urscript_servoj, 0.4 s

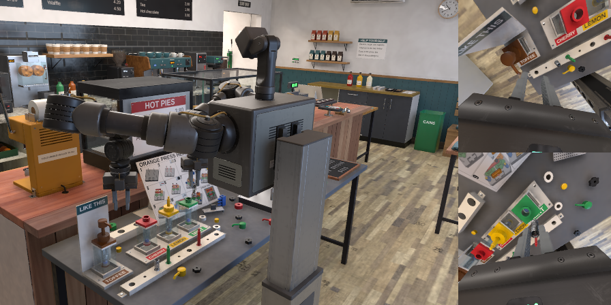R joints 96 10 -112 107 -68 0 32, 453 -78 234, 0 0 -100, -43 -90 0, 18. L joints 106 49 -119 130 -71 -3 -51, 402 322 273, 0 1 -100, -63 -78 -1, 28. Torso joints 914. Base. Camera -676 1013 856, 62 -73 -29, -75 -66 3
servoj([1.6800, 0.1689, -1.9629, 1.8721, -1.1806, -0.0032, 0.5562]) # right
rq_move(213) # right
servoj([1.8481, 0.8582, -2.0773, 2.2661, -1.2358, -0.0487, -0.8919]) # left
rq_move(189) # left
set_torso([0.914])
set_base([0.000, 0.000, 0.0000])

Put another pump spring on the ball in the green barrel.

servoj([1.6692, 0.1449, -1.9720, 1.7425, -1.1719, 0.0308, 0.4597]) # right
rq_move(222) # right
servoj([1.8491, 0.8587, -2.0771, 2.2677, -1.2361, -0.0488, -0.8909]) # left
set_base([0.000, 0.000, -0.0001])
